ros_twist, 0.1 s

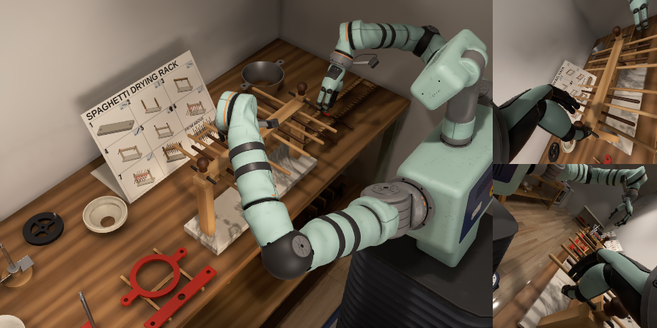R 413 -48 273, -4 11 -99, -2 99 11, 17, tips 13 24 104, 18 54 105, 3 55 106. L 440 331 386, 0 0 -100, -87 50 0, 35, tips 12 -16 105, 18 -63 105, 4 -63 105. Base. Camera -174 992 1250, 45 -53 -72, -76 -65 1

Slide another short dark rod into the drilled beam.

right_twist: {linear: {x: 0.082, y: -0.223, z: -0.128}, angular: {x: -0.05, y: -0.06, z: -0.10}}
right_gripper: {position: 0.017}
right_thumb: {thumb_x: 0.000, thumb_y: 0.000, thumb_z: 0.000}
right_index: {index_x: 0.000, index_y: 0.000, index_z: 0.000}
right_middle: {middle_x: 0.000, middle_y: 0.000, middle_z: 0.000}
left_twist: {linear: {x: 0.000, y: 0.000, z: 0.000}, angular: {x: 0.00, y: 0.00, z: 0.00}}
left_gripper: {position: 0.034}
left_thumb: {thumb_x: 0.000, thumb_y: 0.000, thumb_z: 0.000}
left_index: {index_x: 0.000, index_y: 0.000, index_z: 0.000}
left_middle: {middle_x: 0.000, middle_y: 0.000, middle_z: 0.000}
cmd_vel: {linear: {x: 0.000, y: 0.000}, angular: {z: 0.00}}
